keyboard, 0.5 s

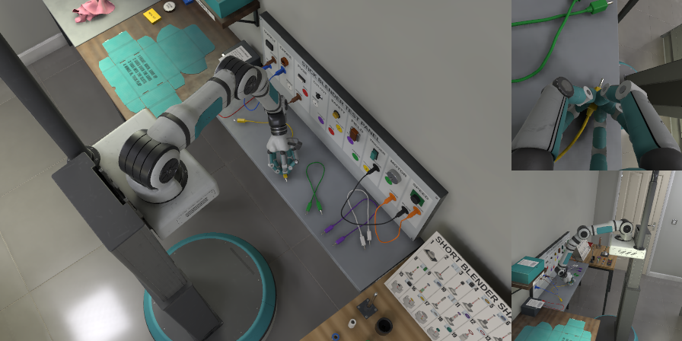R -14 1668 841, 9 73 -68, -97 21 10, 7, tips 0 -11 140, 6 -3 138, 6 7 140, -3 13 142, -11 -9 142. Base. Camera 1692, -6 89 45, 100 7 0

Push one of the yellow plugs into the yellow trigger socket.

> r48 w5 k2 q4 l1 x7
